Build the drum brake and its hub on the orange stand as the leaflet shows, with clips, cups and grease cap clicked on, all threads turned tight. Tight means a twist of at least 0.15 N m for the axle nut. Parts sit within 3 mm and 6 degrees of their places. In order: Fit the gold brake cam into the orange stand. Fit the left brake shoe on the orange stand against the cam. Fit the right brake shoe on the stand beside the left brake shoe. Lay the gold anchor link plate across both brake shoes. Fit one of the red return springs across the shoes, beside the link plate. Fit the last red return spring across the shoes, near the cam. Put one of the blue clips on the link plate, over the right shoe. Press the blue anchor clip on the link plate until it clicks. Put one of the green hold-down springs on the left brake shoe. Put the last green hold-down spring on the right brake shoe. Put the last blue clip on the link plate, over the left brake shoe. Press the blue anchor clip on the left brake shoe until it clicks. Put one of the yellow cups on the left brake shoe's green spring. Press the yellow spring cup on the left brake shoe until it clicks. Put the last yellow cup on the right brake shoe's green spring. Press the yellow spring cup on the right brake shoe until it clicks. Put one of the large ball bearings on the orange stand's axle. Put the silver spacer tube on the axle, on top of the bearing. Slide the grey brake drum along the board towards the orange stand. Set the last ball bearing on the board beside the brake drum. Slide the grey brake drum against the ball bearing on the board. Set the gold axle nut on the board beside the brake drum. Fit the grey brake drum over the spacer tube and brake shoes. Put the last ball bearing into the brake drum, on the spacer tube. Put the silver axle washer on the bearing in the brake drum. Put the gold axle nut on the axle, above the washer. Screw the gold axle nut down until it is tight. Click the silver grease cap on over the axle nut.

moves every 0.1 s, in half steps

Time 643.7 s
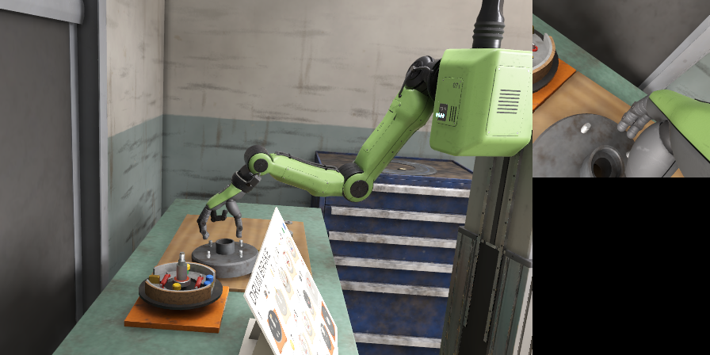C513 R477613572510599500401510505074t515503624i524591625m506591625r490540566e565577592

R497510499499506496500
R497510499498506494500
R497508499498506494500
R497512499498506494500
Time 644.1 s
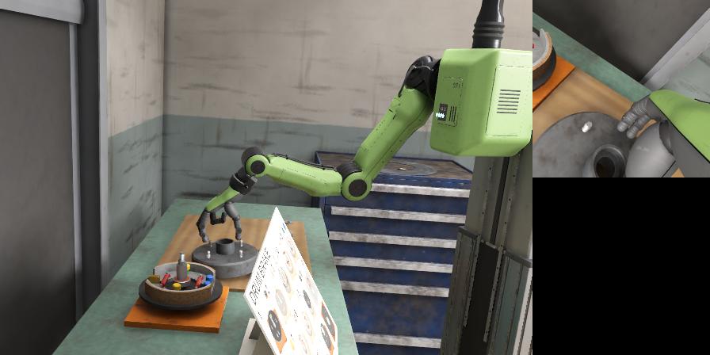C513 R476615571514599498401514509074t515502624i523592625m506591625r490540566e563576592

R499516498499504496500
R502518499499502498500
R502518499
R500518500
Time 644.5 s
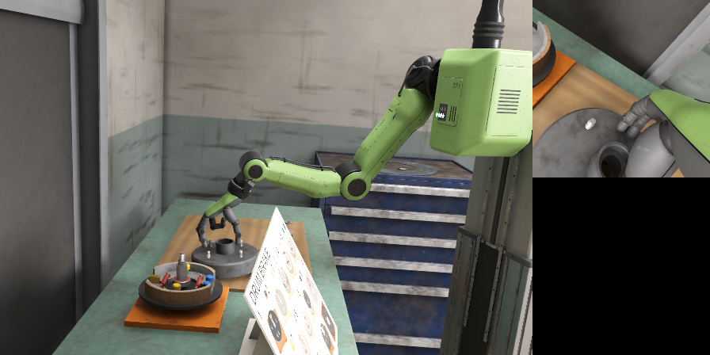C513 R476619571516599497402516511074t515502624i523592625m506591625r490540566e563576591

R500514500500498500500
hold
hold
R500500500t500504500i500495500m500496500
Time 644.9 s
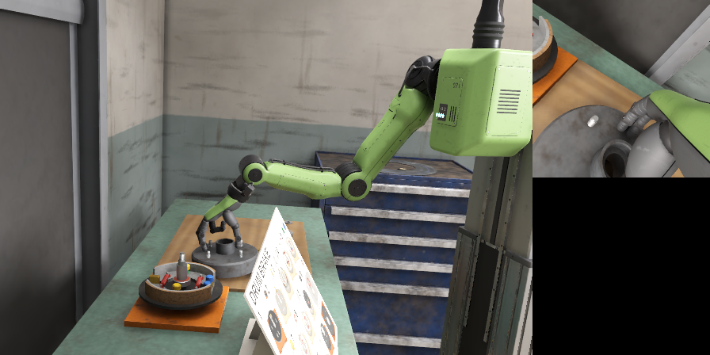C513 R476621571516599497402516510074t515502624i523592625m506591625r490540566e563576591

Rt500505500i500494500m500495500
Rt500505500i500494500m500495500
Rt500501500i500494500m500495500
Rt500499500i500495500m500495500
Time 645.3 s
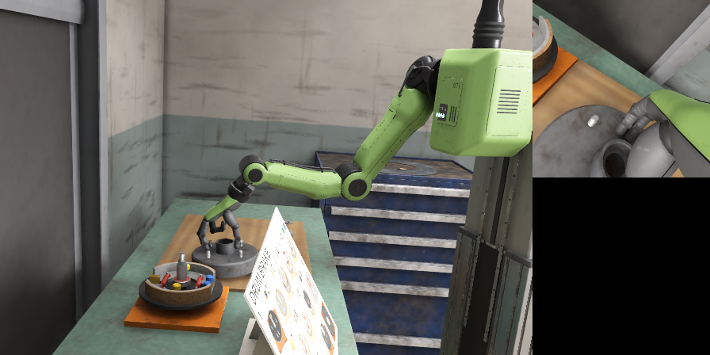C513 R476621571516599497402516510064t515506624i523584625m506585625r490540566e563576591

Ri500495500m500495500
Ri500495500m500495500
Ri500495500m500495500
Ri500495500m500495500
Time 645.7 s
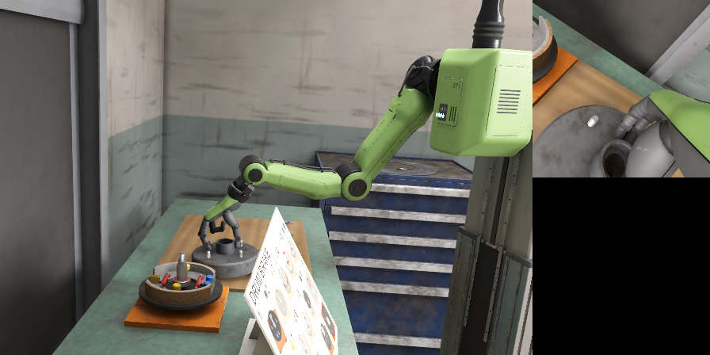C513 R476621571516599497402516510058t515505624i523577625m506579625r490540566e563576591

Ri500495500m500495500
Ri500495500m500495500
Ri500496500m500495500
Ri500496500m500495500
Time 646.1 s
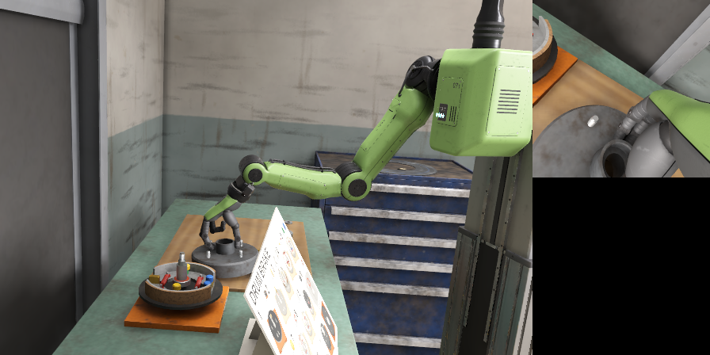C513 R476621571516599497402516510052t515505624i523571625m506572625r490540566e563576591

Ri500496500m500495500
Ri500496500m500495500
Ri500496500m500495500
Ri500496500m500495500
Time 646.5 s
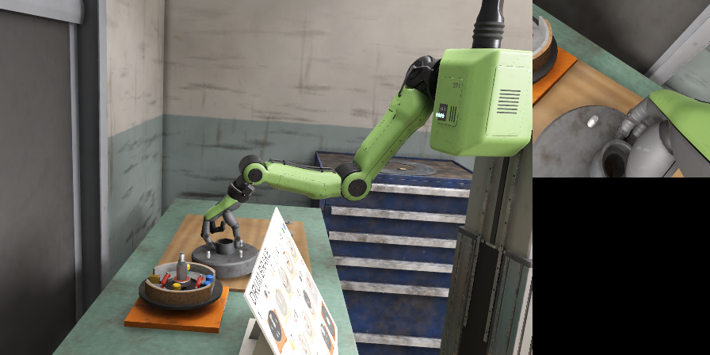C513 R476621571516599497402516510047t515504624i524566625m506566626r490540566e563576591

Rt500508500i500498499m500497499
Rt501524498i499491497m500491496r500500498
Rt502538494i498485495m500485493r500500497
Rt503540492i498483494m499483492r500500497
Rt503542490i497479493m499479491r500500497
